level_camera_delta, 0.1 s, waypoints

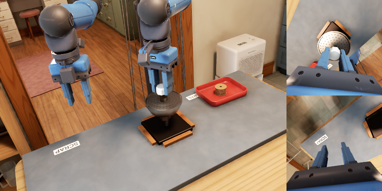R -229 386 630, 0 100 0, 100 0 3, 40. L 3 396 657, 0 100 0, -82 0 57, 30. Base. Camera 561, -7 53 84, 99 13 0

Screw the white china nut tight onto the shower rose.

R500500501500500500500 L500508500500500500494 B500500500
